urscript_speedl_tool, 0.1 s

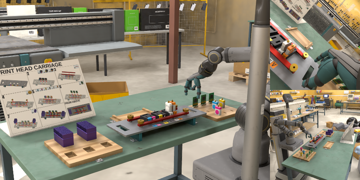R 254 435 1515, -8 99 -8, -61 1 80, 41, tips 13 3 105, 13 76 106, 5 37 62. Base. Camera 1390, 0 26 97, 100 1 0

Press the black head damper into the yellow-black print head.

speedl(in_tool([-0.158, 0.143, 0.069, 0.06, 0.24, -0.10]), a=5)
rq_move(123)
set_thumb([0.000, 0.000, 0.000])
set_index([0.000, 0.000, 0.000])
set_middle([0.000, 0.000, 0.000])
set_base([0.000, 0.000, 0.00])
